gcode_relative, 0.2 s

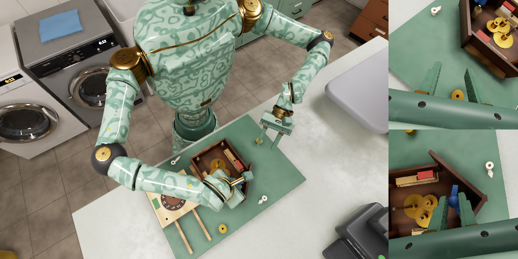R 533 -121 102, -4 50 -87, 100 8 0, 19. L 472 69 96, 32 -56 -76, -86 -50 1, 42. Base. Camera 616 -284 808, -43 19 -88, 52 85 -7

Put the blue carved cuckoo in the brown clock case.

T1 G91 G1 X-0.1 Y0.2 Z0.1 A-0.9 B-0.5 C0.0 S0.0
